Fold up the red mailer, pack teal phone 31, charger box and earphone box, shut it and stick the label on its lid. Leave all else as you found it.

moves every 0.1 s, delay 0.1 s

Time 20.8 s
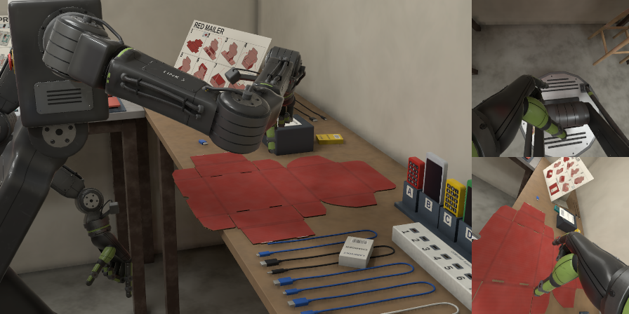C520 R520631630500600500496500600072t515488623i515605624m506543575r490540567l479539560e502591534 L422730636484573434426446459071t515512623i515396624m506457575r490460566l479461560e355631659

hold
L501495504505505497500t500499500i500499500e496498506
L502491507510510493500i500501500e492495511
L502489508511512492500t500493502i500506502m500500499r500500499l500499499e491494511
L502489507512512492500t500499501i500501501r500499500l500499500e492494509
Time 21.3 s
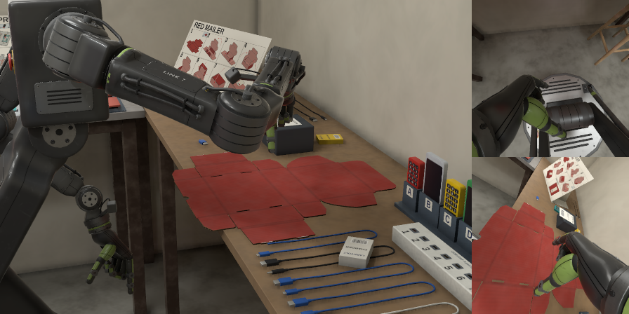C520 R520631630500600500496500600072t515488623i515605624m506543575r490540567l479539560e502591534 L423729638483577438423451460070t515511623i515395624m506457575r490460566l479461560e354630661

L503489508512511492500e492495508
L502489508512511493500t500501500i500499500e492494506
L502489507512511493500m500500501e492494501
L502488507513512493500t500497501i500501500l501501500e492493497
